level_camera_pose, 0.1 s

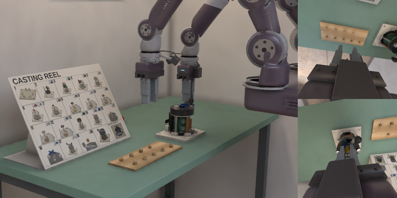R 148 348 1654, 0 100 0, -52 0 -86, 17. L 6 312 1452, 0 100 -1, 58 1 81, 32. Base. Camera 1348, 0 21 98, 100 -1 0
R537587664500600500448500414017 L501578613500600499558501581032 B500500500

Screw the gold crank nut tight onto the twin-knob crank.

R537587664501600500451500413012 L502578613
